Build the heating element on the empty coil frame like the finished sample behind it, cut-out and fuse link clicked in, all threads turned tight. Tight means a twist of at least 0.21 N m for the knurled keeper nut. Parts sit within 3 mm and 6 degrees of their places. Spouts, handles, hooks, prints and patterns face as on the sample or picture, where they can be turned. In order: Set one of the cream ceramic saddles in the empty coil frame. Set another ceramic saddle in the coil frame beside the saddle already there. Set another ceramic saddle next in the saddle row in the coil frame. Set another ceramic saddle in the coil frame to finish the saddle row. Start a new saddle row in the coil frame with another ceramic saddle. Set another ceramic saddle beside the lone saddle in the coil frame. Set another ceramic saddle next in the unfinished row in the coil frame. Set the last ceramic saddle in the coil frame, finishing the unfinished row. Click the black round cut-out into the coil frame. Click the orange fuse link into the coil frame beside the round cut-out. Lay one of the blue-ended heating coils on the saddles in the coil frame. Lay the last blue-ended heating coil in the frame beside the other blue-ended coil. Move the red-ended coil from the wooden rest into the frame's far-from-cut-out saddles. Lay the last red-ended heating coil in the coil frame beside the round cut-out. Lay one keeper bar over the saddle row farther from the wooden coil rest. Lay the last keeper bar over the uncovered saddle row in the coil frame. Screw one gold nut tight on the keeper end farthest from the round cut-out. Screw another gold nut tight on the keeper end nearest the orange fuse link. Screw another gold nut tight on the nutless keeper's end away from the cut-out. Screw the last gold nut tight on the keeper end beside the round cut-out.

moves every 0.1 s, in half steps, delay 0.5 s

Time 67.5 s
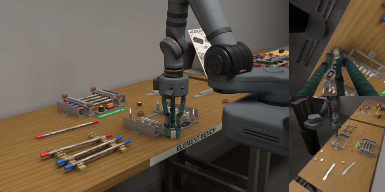C517 R524621526500600500413500451023e534491512

R487418512500490500500e538474434
R465436532500476500500e513488472
R444464554499460498500
R426486573500446500500
R418496580501440502500
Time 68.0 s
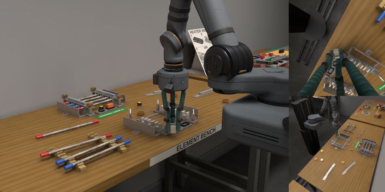C517 R523612526499600500413499450022e540487503

R416500580501438504500
R418504580501440504500
R429516569501448504500
R444528554501460504500
R467544532503476503500
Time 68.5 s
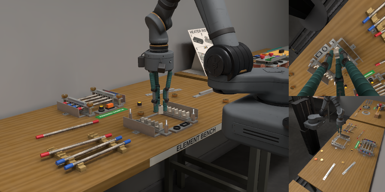C517 R508602541501600500439500421022e535488508

R489554511
R498546501
R501530498
R502514499
hold
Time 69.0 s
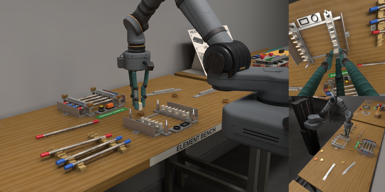C517 R492608557500600500476500403022e524499523

R500500500
hold
hold
R500502500
R501508502498504501500
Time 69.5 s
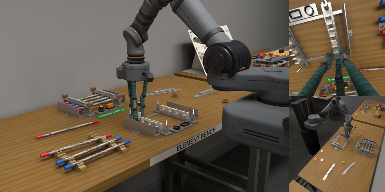C517 R492616557499600501477500403022e522502525

R501510502
R501508502
R500506500500502500500
R500508500
R500508500
R500508500
hold
R500502500
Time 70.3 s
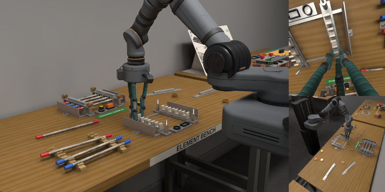C517 R492617557499600500475500403022e522503526

hold
hold
R500500500500500500510
R500500500500500500504
hold
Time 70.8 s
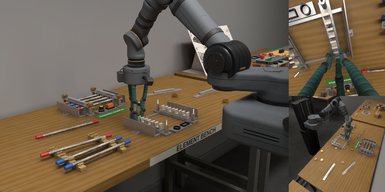C517 R492619557499600500474500403022e521504526

hold
hold
hold
R500478500
R501454502
R500436516
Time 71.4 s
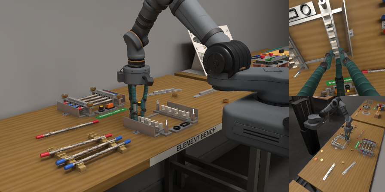C517 R492619557499600500474500403026e521504526

R500434537
R502456570
R502482599499502498500
R502496615
R503500619
R505502619500502500500
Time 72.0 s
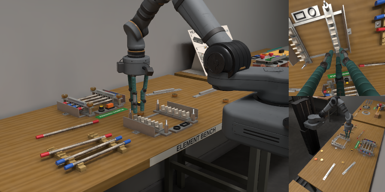C517 R492607561499600500474500403026e525499525

R502502615
R499508606
R500512593
R500528562
R498546530
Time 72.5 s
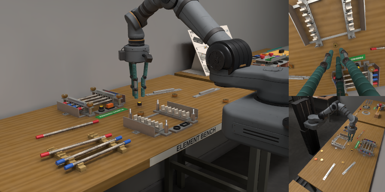C517 R493604590501600499473499404026e526511547

R494544510502502501500
R497532503
R499516502
hold
hold
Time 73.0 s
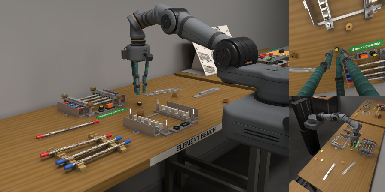C517 R494611610501600499472499404026e528532563

hold
hold
hold
R502516499500500500508
R502532499
R502534499
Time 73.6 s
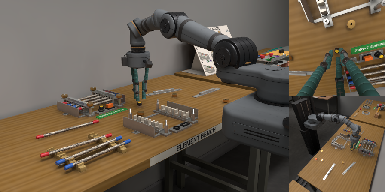C517 R493615610500600500471500404026e527534563

R500526500
R500514500
hold
hold
hold
R500500500500500500466
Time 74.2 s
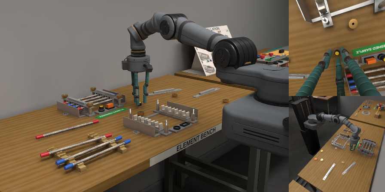C517 R494621610501600500471500404034e527536563

hold
hold
hold
hold
hold
hold
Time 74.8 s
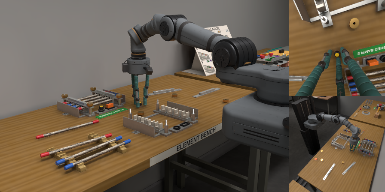C517 R494622610500600500471500404033e527536563

hold
hold
hold
R498474501
R499448498
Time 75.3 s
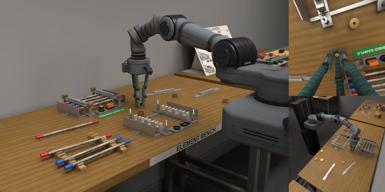C517 R494622610500600500471500404019e527536563

R504420491
R511412480
R522434459500498500500
R533468437
R540486419e514414428
R547494405498498499500
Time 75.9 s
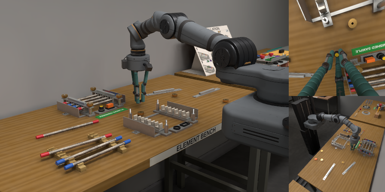C517 R494614610500600500471500404019e528530562

R554500392
R559500389499498498500
R559500387
R558500385497498497500
R559502387497496497500
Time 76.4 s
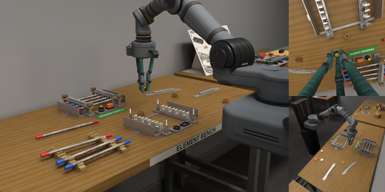C517 R501602595499600501472501404019e533506546

R559502387
R554506392
R547518407497498497500
R535536431
R519556464e483516513
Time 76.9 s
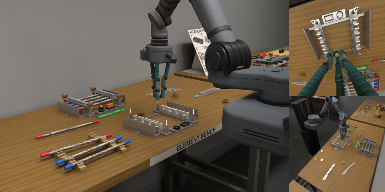C517 R516602565498600502474501403019e541489522

R506562490e471530532
R499548498
R500528500
hold
hold
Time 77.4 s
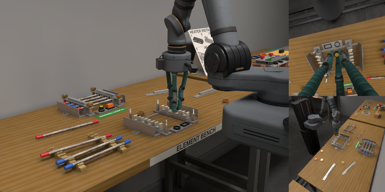C517 R528607541499600501476501403019e544486512

hold
hold
hold
hold
hold
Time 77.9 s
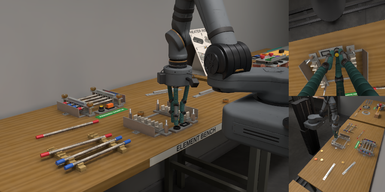C517 R529617541500600501476501403019e541490517

R499502498503500503500
R497506497509500510500e509500487
R499508496511500511500
R501508498508500508500e508504485
R502508501503500505500
R502506499
R502502499
R503502497e502504491
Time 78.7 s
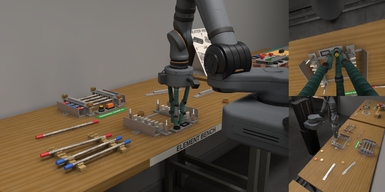C517 R528617540495600505476503403019e542490515

R501502498497500497500e497504497
R498504499491500490500e483506515
R497506503488500487500
R499504502494500491500
hold
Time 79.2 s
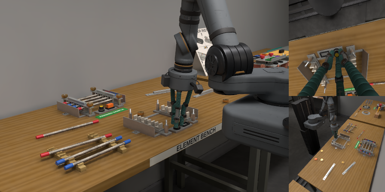C517 R529619540492599507476505403019e543491513

hold
hold
R498508501
R500514500
R500518500
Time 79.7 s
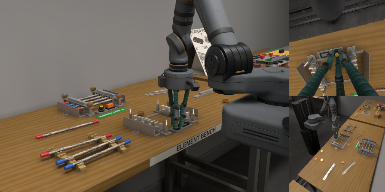C517 R529620540499600501476501403019e540493516

R500522500
R500522500
hold
hold
R500512500
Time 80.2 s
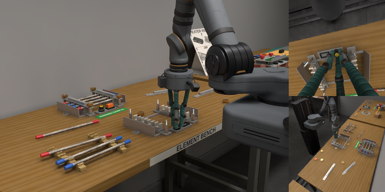C517 R529620540499600502476502403019e540493516

R500502500
R500498500
R500496500
hold
hold
hold
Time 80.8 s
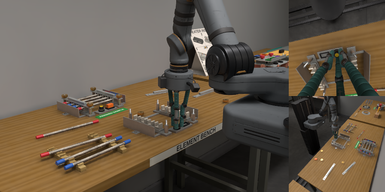C517 R529620540499600502476502403019e540493516

R500500500
hold
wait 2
R500500500500500500511
hold
hold
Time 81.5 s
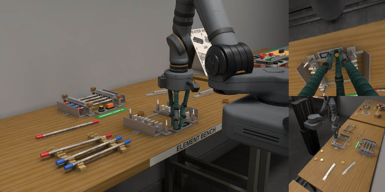C517 R529620540499600502476502403019e540493516

hold
hold
hold
R500476500498500501516
R500448500
R505422505
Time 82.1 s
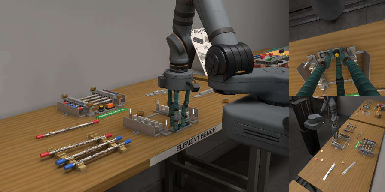C517 R529620540499600502476502403030e540493516

R514412513500504500500
R536432536498512499500
R559464559496520499500
R575488577494524500500
R585498585496526499500
R587500584496528499500
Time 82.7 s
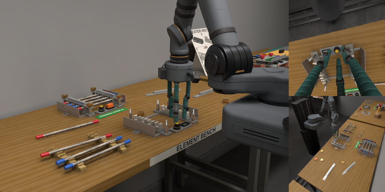C517 R529607541498600502476501403046e546485506

R587500584496528499500
R587500584498528499500
R585500585498528499500
R584500583498526499500
R585500585497526497500
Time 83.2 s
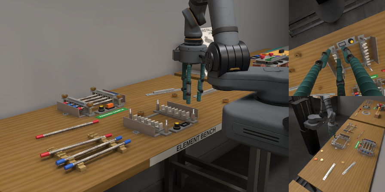C517 R548600559499600498457498410046e556486520

R587500584497528497500
R587502584498528499500
R586502583498528499500e556542570
R584500583497526497500
R582500584499526496500
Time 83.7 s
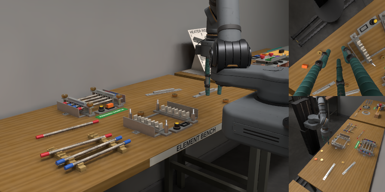C517 R571600582498600494435494424046e569491541

R582504584499526496500
R570522568499522498500
R551540551499516498500
R524556527502508499500
R505562509
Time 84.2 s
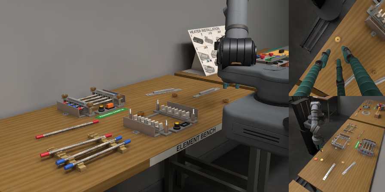C517 R595600604499599490417493444046e585503562

R498550501504500499500
R498532501
R498516501
hold
hold
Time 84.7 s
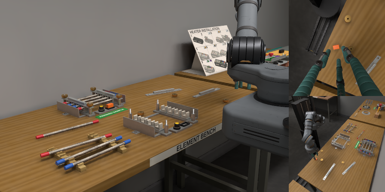C517 R609610618498599488410493458046e595515574

hold
hold
hold
hold
R504514501
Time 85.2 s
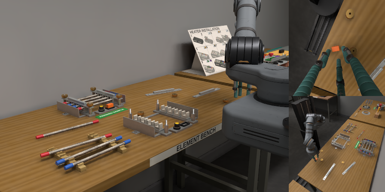C517 R609616618499599489410494458046e595517574

R506528500500502500500
R504530501
R501522502
R500512500
hold
hold
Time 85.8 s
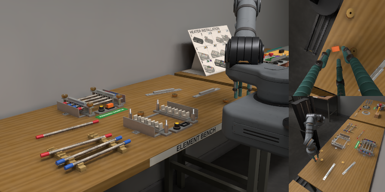C517 R609619618499599489409494458046e596519575

hold
R500500500500500500481
hold
hold
hold
hold
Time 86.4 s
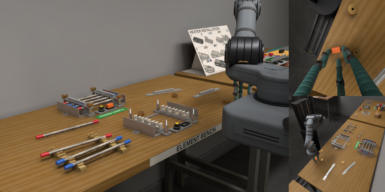C517 R610622618499599489409494458046e596521576

hold
hold
hold
hold
hold
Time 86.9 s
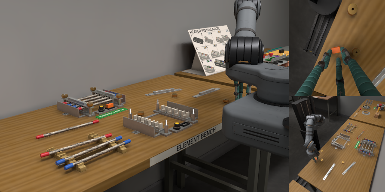C517 R610622618499599489409494458036e596521576

R500486500503504495500
R500474500507510488500
R499480496516522475500
R501492496526534464500
R500496494532538458500e415488438
R500496494535538460500
R501496496540538462500
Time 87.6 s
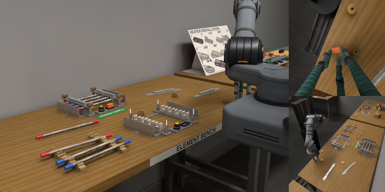C517 R610619618502600492408499462035e593518574

R501496498543536466500
R499496496545534467500
R499494496549534466500
R501494496551532468500
R501494496554528471500
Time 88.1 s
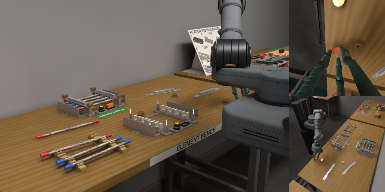C517 R610617617536592515407536500035e574515558

R499494496552522476500
R497498497546518479500
R499508498529510486500
R499516498512504493500
R502514499
